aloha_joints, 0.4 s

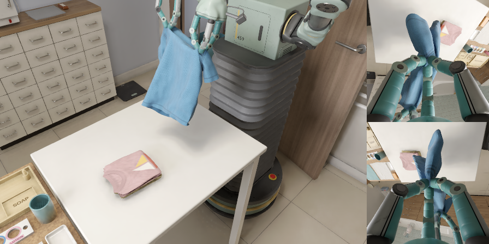R joints 127 20 -89 86 -109 119 71, 494 -54 1290, 27 6 -96, -72 68 -16, 2, tips 0 -5 147, 8 7 147, -8 7 147. L joints 133 27 -102 94 149 -105 -34, 496 104 1262, 26 -6 -96, 65 75 13, 2, tips 0 8 147, 8 -6 148, -8 -5 147. Torso joints 391. Base. Camera 1069 662 1642, -51 -57 -65, -74 67 0
[2.318, 0.473, -1.774, 1.640, 2.595, -1.830, -0.592, 0.01, 0.000, 0.008, 0.147, 0.008, -0.006, 0.148, -0.008, -0.005, 0.147, 2.222, 0.343, -1.549, 1.509, -1.903, 2.075, 1.245, 0.01, 0.000, -0.005, 0.147, 0.008, 0.007, 0.147, -0.008, 0.007, 0.147, 0.391, 0.000, 0.000, 0.000]

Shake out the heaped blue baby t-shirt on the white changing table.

[2.325, 0.470, -1.788, 1.641, 2.599, -1.825, -0.601, 0.23, 0.000, -0.018, 0.129, -0.026, 0.015, 0.118, 0.023, 0.014, 0.120, 2.225, 0.347, -1.554, 1.514, -1.902, 2.076, 1.244, 0.23, 0.000, 0.021, 0.129, -0.023, -0.013, 0.120, 0.023, -0.013, 0.120, 0.390, -0.001, 0.000, 0.000]
